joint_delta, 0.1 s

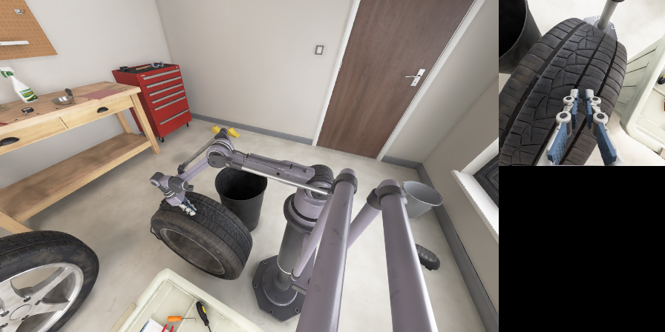R joints -11 81 133 -4 115 -21, 514 79 680, -40 -14 -91, -49 87 8, 10. Camera 37 403 1396, 33 -69 -64, -90 -43 0

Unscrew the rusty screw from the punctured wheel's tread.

R503496505498500495500
